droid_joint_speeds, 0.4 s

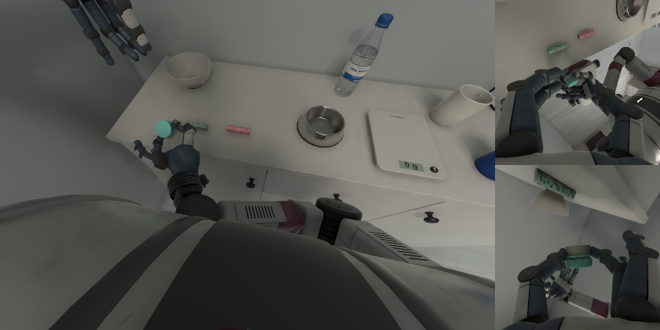R joints 58 -6 92 116 -37 76 127, 455 247 91, 80 59 -9, -58 71 -41, 28, tips 0 -22 144, 23 75 146, 0 24 146, -23 75 146. L joints 149 65 70 97 -44 -93 106, 536 288 233, -15 -48 -86, -29 -81 51, 50, tips 0 35 145, 23 -33 147, 0 -33 147, -23 -103 129. Torso joints 93. Camera 243 13 405, 45 9 -89, 20 -98 0

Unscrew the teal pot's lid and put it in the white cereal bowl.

[0.39, 0.21, 0.07, 0.25, 0.52, -0.01, -0.57, 0.89, 0.000, -0.014, 0.008, 0.000, 0.008, -0.004, 0.000, 0.021, 0.014, 0.000, 0.008, -0.004, -0.16, 0.01, -0.03, -0.03, 0.42, 0.37, 0.23, 0.61, 0.000, 0.000, 0.000, 0.000, 0.000, 0.000, 0.000, 0.000, 0.000, 0.000, 0.000, 0.000, 0.000]
